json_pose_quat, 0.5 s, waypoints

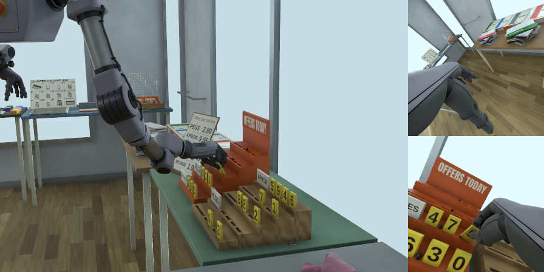R 372 -539 137, 42 -43 -80, 32 -76 57, 0, tips 14 40 124, 21 55 125, 5 56 125, -12 43 56, -28 40 51. L 593 424 346, 0 0 -100, -100 0 0, 96, tips 15 12 123, 26 -105 124, 5 -106 125, -16 -106 122, -40 -102 103. Base. Camera -1168 -868 547, 95 24 -19, 24 -97 -2
{"right": {"position": [0.372, -0.539, 0.137], "rotation": [0.271, 0.922, 0.221, 0.164], "gripper": 0.000, "thumb": [0.014, 0.040, 0.124], "index": [0.021, 0.055, 0.125], "middle": [0.005, 0.056, 0.125], "ring": [-0.012, 0.043, 0.056], "little": [-0.028, 0.040, 0.051]}, "left": {"position": [0.593, 0.424, 0.346], "rotation": [0.000, 0.707, -0.707, 0.000], "gripper": 0.096, "thumb": [0.015, 0.012, 0.123], "index": [0.026, -0.105, 0.124], "middle": [0.005, -0.106, 0.125], "ring": [-0.016, -0.106, 0.122], "little": [-0.040, -0.102, 0.103]}, "base": [0.000, 0.000, 0.000]}

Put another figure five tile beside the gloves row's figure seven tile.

{"right": {"position": [0.387, -0.551, 0.131], "rotation": [0.128, 0.958, 0.251, 0.060], "thumb": [0.022, 0.080, 0.099], "index": [0.019, 0.033, 0.114], "middle": [0.005, 0.037, 0.114], "little": [-0.027, 0.039, 0.052]}, "left": {"position": [0.593, 0.425, 0.346]}}
